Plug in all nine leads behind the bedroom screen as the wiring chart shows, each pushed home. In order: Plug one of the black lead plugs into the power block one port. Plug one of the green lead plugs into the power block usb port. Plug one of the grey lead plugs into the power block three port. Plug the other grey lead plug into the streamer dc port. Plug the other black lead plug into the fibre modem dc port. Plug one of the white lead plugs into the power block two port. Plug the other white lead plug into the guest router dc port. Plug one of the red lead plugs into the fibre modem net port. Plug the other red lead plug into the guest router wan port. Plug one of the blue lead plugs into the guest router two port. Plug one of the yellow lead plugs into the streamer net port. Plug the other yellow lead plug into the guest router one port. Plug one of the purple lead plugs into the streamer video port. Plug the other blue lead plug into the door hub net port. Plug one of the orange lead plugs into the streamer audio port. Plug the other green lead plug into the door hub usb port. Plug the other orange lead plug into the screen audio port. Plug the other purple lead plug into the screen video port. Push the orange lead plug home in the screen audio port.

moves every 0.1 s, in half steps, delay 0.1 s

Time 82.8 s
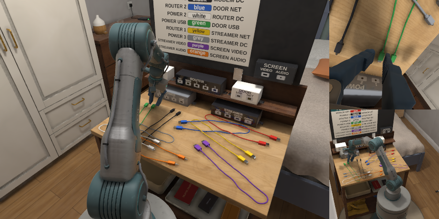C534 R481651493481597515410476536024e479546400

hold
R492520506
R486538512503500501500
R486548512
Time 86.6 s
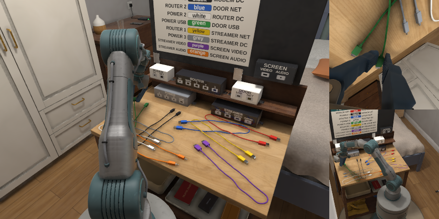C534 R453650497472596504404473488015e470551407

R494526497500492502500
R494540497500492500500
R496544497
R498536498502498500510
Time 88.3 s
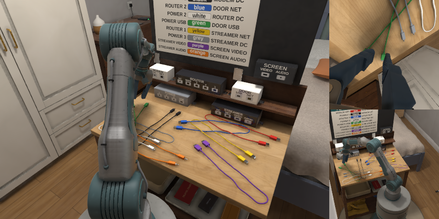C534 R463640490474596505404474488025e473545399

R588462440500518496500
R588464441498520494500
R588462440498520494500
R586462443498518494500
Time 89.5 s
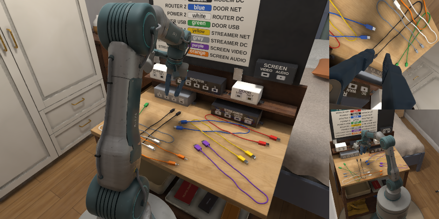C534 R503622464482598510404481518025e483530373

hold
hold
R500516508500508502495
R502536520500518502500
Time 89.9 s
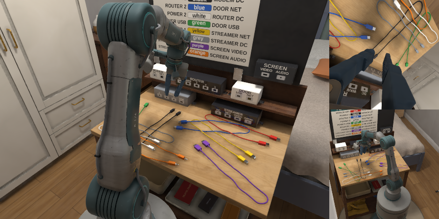C534 R503622464483598510404481518025e483530373

R506562536501528504500
R506576546502536506500
R508584550502542506500
R507582549504542505500
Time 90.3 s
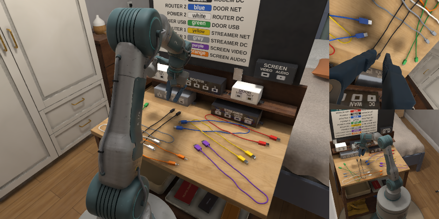C534 R504635472482597514411478539020e485534380

R505572542504536503500
R504558535504528502500
R503538522504520502500
R501524512503512500500
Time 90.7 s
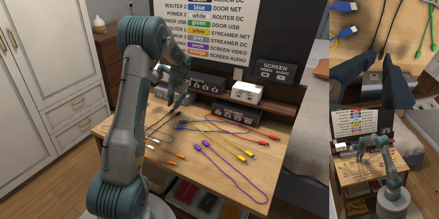C534 R505649481483597519423475558020e488540390

R501512504
R500506503502502499500
R500502500
R499502498
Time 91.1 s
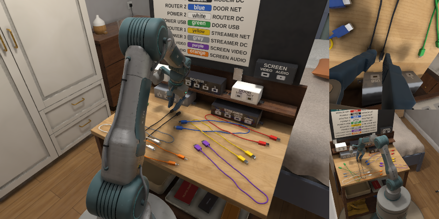C534 R506651482484597521425474561020e489541392

hold
hold
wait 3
R495520504504500502500
R491536508507498505500
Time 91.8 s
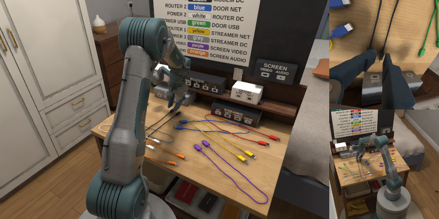C534 R505651482484596521425474561020e489541392

R490544506
R494538502504498502492
R496526501
R497518500500500500500
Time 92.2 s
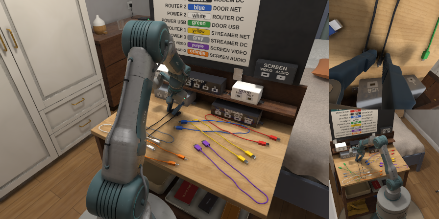C534 R504659484482595524425471559020e490544395

R498512501500500500492
R498508501
R498508501500500500494
R498508501500500500494
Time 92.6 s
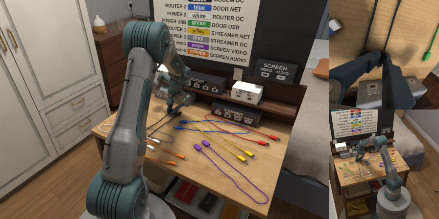C534 R504660484481595524425471559010e490544396

R498508501502500499495
hold
R498506501
R498498501500502500500
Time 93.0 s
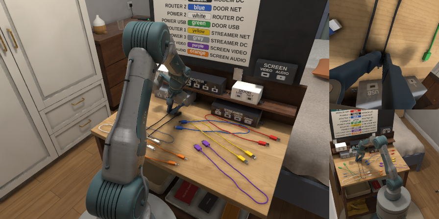C534 R504660484481595524425471559009e490545396

R498488501
R499476498
R500468497
R500478497
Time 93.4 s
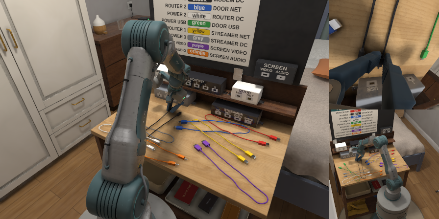C534 R503657484482595524425471559009e489544395

hold
hold
hold
hold
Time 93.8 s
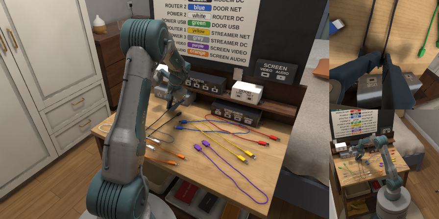C534 R504655484482595524425471559009e489543393

hold
R486484509500498500500
R470468523499496498500
R451466538499494496500
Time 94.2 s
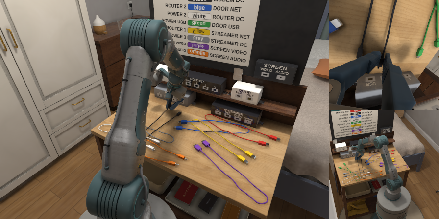C534 R502652486481595524425471559009e489543393

R441476545499492496500
R448488541499494498500
R460494530500496500500
R474498519500496500500
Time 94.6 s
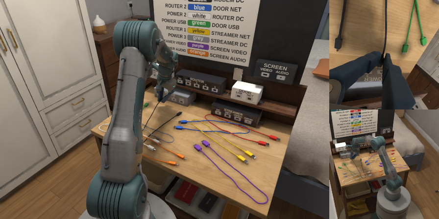C534 R491648494483596521421474556009e483544397

R479500516
R469502525502496499500
R455502537500496497500
R454504535499496498500
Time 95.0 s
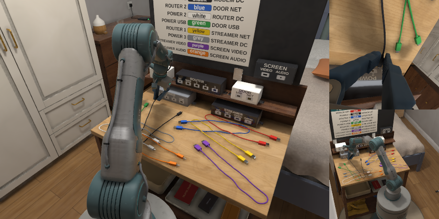C534 R485648499483596521420474554009e481546400

R465506527499496498500
R481512515
R495518511
R509530513
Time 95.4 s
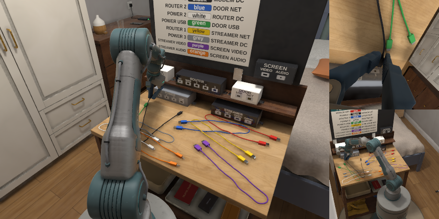C534 R479649505484597519418476552009e478550405

R516536520
R516528520
R512514514
R507502507
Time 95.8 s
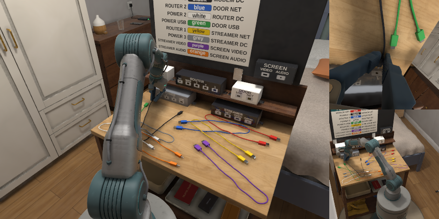C534 R482655509484597519418476552009e479555410

R505502504502500499500
hold
hold
hold
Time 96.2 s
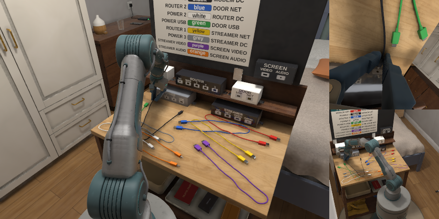C534 R482656510484597520418476552009e480556411

hold
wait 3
R501500502
R503500505
R503500505
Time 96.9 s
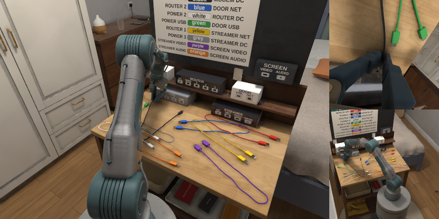C534 R482656510484597520418476552009e480557411

R505500504
R506500506
R507500507
R506500508
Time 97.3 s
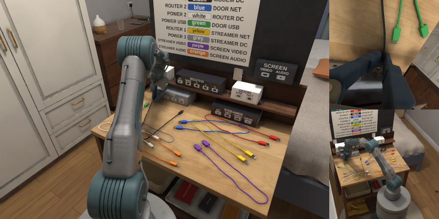C534 R483655512484597520418476552009e480558412

R506500506
R506500508
R507500510
R509500513
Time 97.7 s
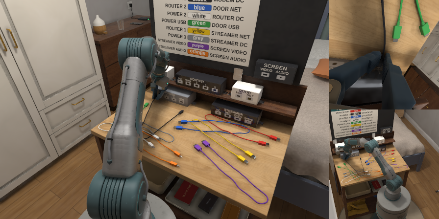C534 R484655513484597519418476553009e481559413

R509500513
hold
hold
R501500502
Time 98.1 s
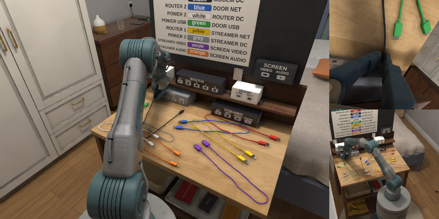C534 R485655514484597519418476553009e481561414

R499500498
hold
R499500496
hold
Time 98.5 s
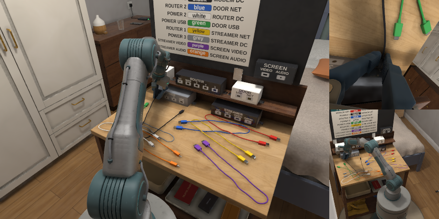C534 R485655514484597520418476552009e481560414

hold
R501500497500500500510
R499500498500500500509
hold
hold
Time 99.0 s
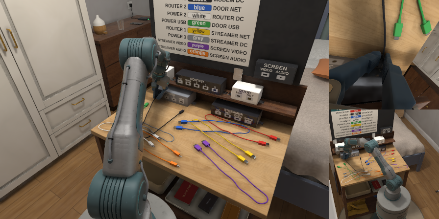C534 R485655514484597520418476552014e481560414

R501498494
R501476487
R498450475
R483428456499500498500
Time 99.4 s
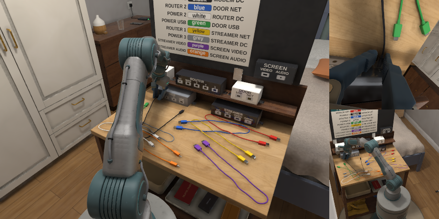C534 R484654514484597520418476552019e481559413

R472422440
R474422426497500499500
R490428417497500499500
R515438411496500498500
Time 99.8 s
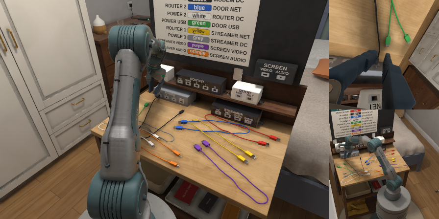C534 R480638503485597520418477552019e477546401

R537450408
R556460407496500498500
R564466409
R563470414
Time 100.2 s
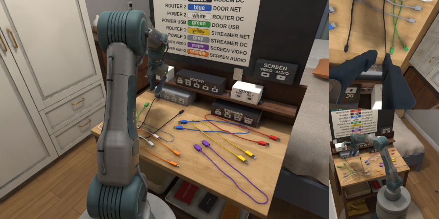C534 R486627484487597518418479553019e478535384

R559476422497500499500
R546482440496500498500
R533488459
R517494479
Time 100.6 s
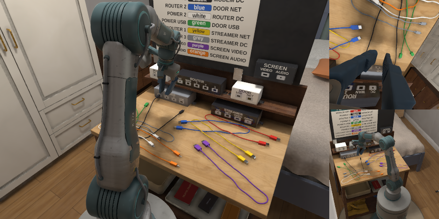C534 R497622469487598517418480553019e480529372

hold
hold
hold
hold
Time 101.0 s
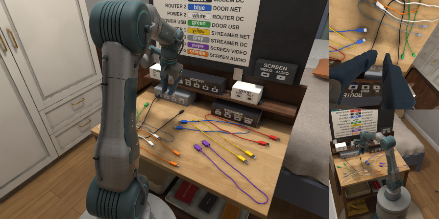C534 R500621467488598517417481553019e480529370

R486516512500498500505
R470530530501494502500
R452548551501490502500
R443554560501488502500
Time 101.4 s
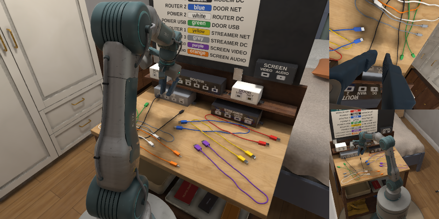C534 R497624470487598516417480551019e480530373

R437560565501486502500
R437560567503486501500
R437562564504486503500
R438560563504486503500
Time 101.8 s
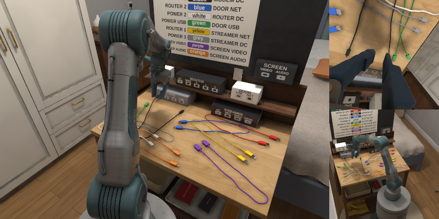C534 R485635483485598515412480543024e478537387

R446558557502486504500
R454552549502488504500
R471538530503492501500
R484524515503496501500
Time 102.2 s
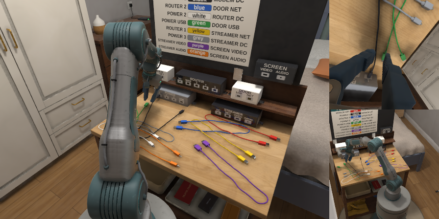C534 R473647495482597513409478535024e475546401

R493512505503498501500
R497508503
hold
hold
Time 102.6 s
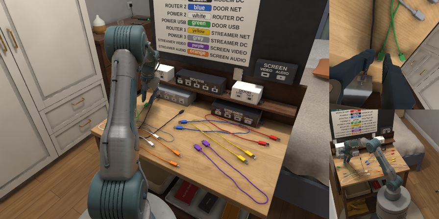C534 R471651498481597514408478532024e475548403

hold
hold
R501502497
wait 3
R495506510503498501500
R491514522503498503500
R492528520503498503500
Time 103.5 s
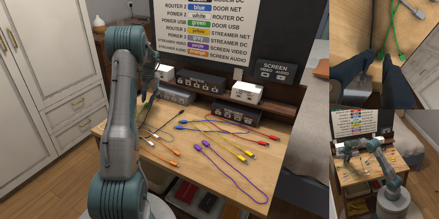C534 R470651499481597515408477532024e475549404

R496534508
R499534498
R499526496
R496516484
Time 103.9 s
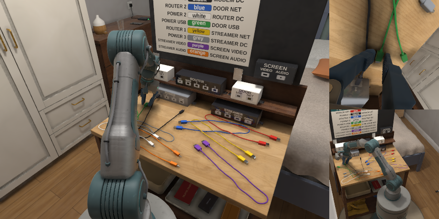C534 R469657502480597515408476531024e475552408

R492506471
R490504467
R491504476
R495504485
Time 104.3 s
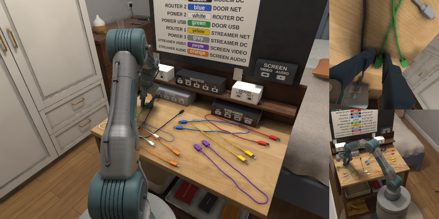C534 R468659498480597516408476530024e474551406

R495504487
hold
hold
hold
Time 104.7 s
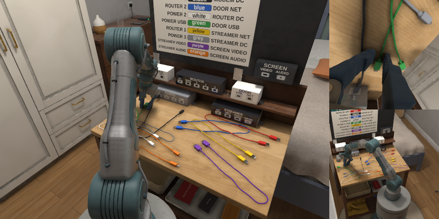C534 R467659496480597516408476530023e474549405

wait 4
R501504504501502502504
R501506510
R504506518501502502500
R507510519501500502496
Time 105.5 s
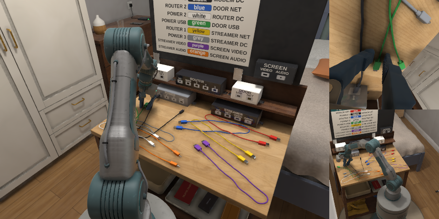C534 R467659497480597516408476531027e474550405

R506512517
R504514511504500500490
hold
R500508500
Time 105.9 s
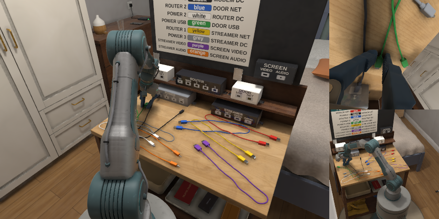C534 R468660499480597515408476532017e474552407

hold
hold
hold
R500510500500500500497
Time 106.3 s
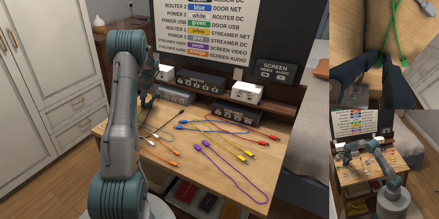C534 R468660499479597516408475532017e474552407

hold
R500510500502500499492
hold
hold
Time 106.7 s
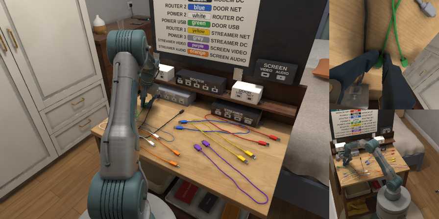C534 R468660499479597515408475532015e475552407

hold
R500508500
R500500500
R500490500
R500476500
R500466496
R500476496
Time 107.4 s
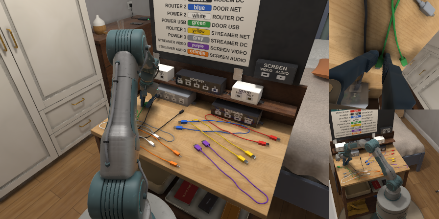C534 R468658500479597516408475532015e474551406

hold
hold
hold
hold
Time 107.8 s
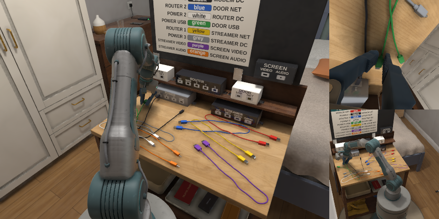C534 R468655500479597516408475532015e474550405

R519482493501504502500
R537468486501508502500
R565460475501512502500
R580470470498514501500
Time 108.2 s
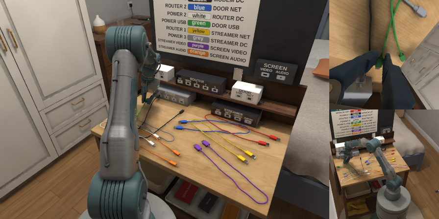C534 R471651499479596517410474534015e476548403

R581480469498514501500
R568492475500510500500
R547498481500506500500
R529500487500504500500
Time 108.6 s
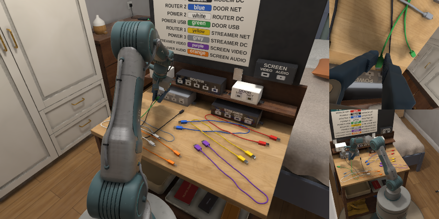C534 R487647493480596519413474542015e482544397

R529502487500506500500
R543502484500508500500
R563502477500510500500
R572502473500510500500
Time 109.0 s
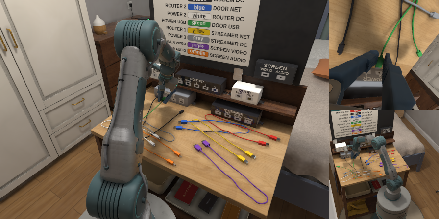C534 R494647490480596519415473546015e485543396

R562504475500510500500
R545508481500508500500
R526514493
R516520499
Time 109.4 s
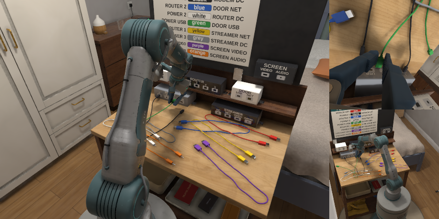C534 R507648486481596521419473551015e490543393

R515530512
R516536520
R515530522
R510516515
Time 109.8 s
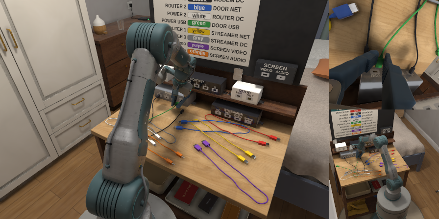C534 R510653488481596520419473552015e492546397

R506504508502502499500
R502502503
R501502502
hold
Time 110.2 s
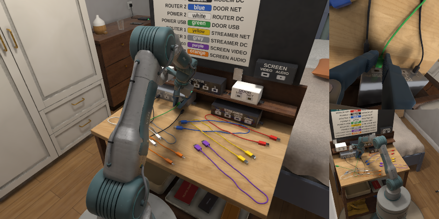C534 R512655490482596521419473553015e493549399

hold
hold
hold
hold
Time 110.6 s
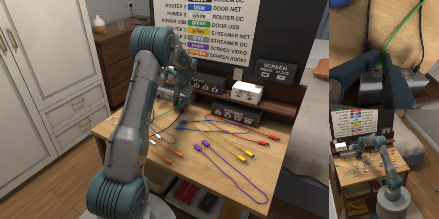C534 R512655491482596521419473553015e494549399

hold
R501500502
R502502503
R505502507
R506502508
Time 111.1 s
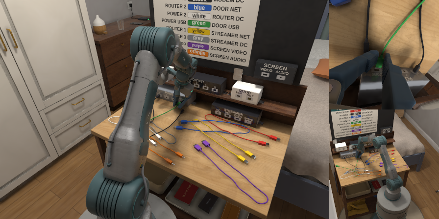C534 R512655491482596521419473553015e494549400

R507500507
R506500505
R507502507
R507502510
